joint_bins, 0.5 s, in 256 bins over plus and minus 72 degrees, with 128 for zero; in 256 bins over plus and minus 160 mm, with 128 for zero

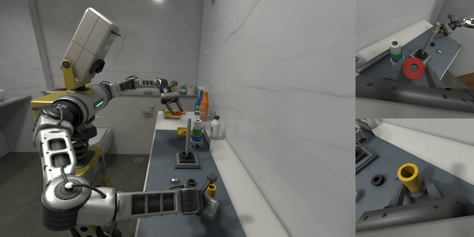R joints 61 58 -77 77 -59 35 -57, 579 -264 31, 51 60 -62, 76 -64 0, 49. L joints 96 72 -87 117 -74 46 -15, 468 178 236, 45 -64 -62, -82 -57 -1, 57. Torso joints 475. Base. Camera 414 -752 539, 6 93 -35, 100 -5 4

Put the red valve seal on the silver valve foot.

128 128 128 128 128 128 128 89 146 92 126 120 102 134 183 104 128 128 128 128
